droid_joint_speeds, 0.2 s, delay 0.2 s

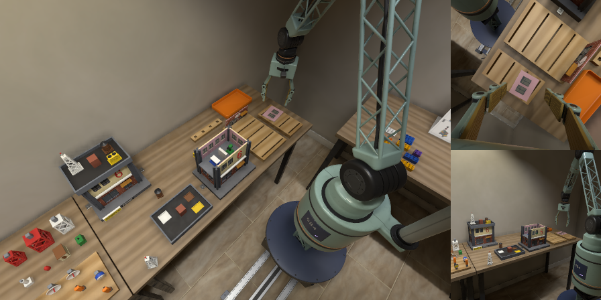R joints 104 28 122 1 30 37, -119 -598 123, 1 0 -100, 63 -78 0, 108. Torso joints 30. Base. Camera 640 36 930, -33 -49 -80, -83 55 1

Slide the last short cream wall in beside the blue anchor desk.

[0.04, 0.15, 0.01, 0.06, -0.13, 0.35, 0.39, 0.000, 0.000, 0.000, 0.00]
